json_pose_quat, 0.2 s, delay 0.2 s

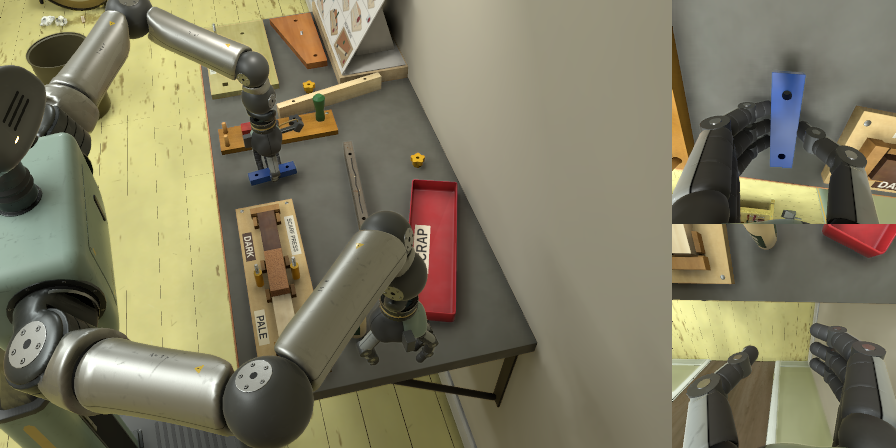R 562 -269 161, 0 2 -100, 100 -1 0, 60, tips 0 -39 145, 23 38 147, 0 38 147, -23 38 147. L 487 371 36, 0 1 -100, 2 -100 -1, 24, tips 0 21 144, 23 -20 146, 0 -20 146, -23 -20 146. Base. Camera 340 -758 1132, 17 63 -76, 95 -31 -5
{"right": {"position": [0.562, -0.269, 0.161], "rotation": [0.007, -0.710, -0.704, -0.005], "gripper": 0.060, "thumb": [0.000, -0.039, 0.145], "index": [0.023, 0.038, 0.147], "middle": [0.000, 0.038, 0.147], "ring": [-0.023, 0.038, 0.147]}, "left": {"position": [0.487, 0.371, 0.036], "rotation": [0.003, -1.000, -0.008, -0.001], "gripper": 0.024, "thumb": [0.000, 0.021, 0.144], "index": [0.023, -0.020, 0.146], "middle": [0.000, -0.020, 0.146], "ring": [-0.023, -0.020, 0.146]}, "base": [0.000, 0.000, 0.000]}

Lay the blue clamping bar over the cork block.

{"right": {"thumb": [0.000, -0.040, 0.145]}, "left": {"position": [0.478, 0.329, 0.114], "rotation": [0.002, -0.979, -0.205, -0.002], "gripper": 0.009, "thumb": [0.000, -0.005, 0.132], "index": [0.023, -0.005, 0.140], "middle": [0.000, -0.004, 0.141], "ring": [-0.023, -0.005, 0.141]}}
